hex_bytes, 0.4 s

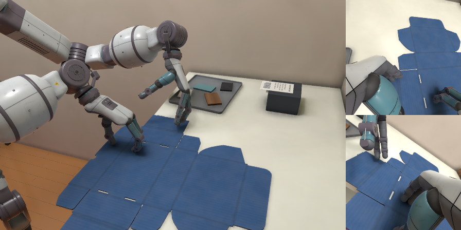R -182 547 723, 2 100 0, 93 -2 -37, 66, tips 22 16 153, 30 100 155, 6 104 154. L -64 486 825, -63 66 -41, -78 -56 28, 119, tips 21 14 152, 30 -130 154, 3 -136 153. Base. Camera 1370, -3 53 85, 100 5 0

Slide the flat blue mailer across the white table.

7F98188006DE7FA7DD6867FF7F38008008008007F980E7FE8B871E6C7703A7462000080080080080080080082484680F800800800
